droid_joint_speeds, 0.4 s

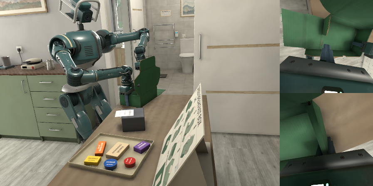R joints 63 31 -79 95 67 -89 62, 451 -119 16, -1 0 -100, 0 -100 0, 9. L joints 98 44 -111 117 -100 54 -106, 437 108 108, 22 -28 -94, -6 -96 27, 0. Torso joints 428. Base. Camera 1205 -1227 522, -49 81 -31, 87 50 -6

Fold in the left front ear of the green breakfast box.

[-0.01, 0.00, 0.00, -0.02, 0.00, 0.01, -0.01, 0.95, -0.14, 0.48, -0.17, 0.27, 0.25, -0.11, -0.33, 1.00, 0.004, 0.000, 0.000, 0.000]
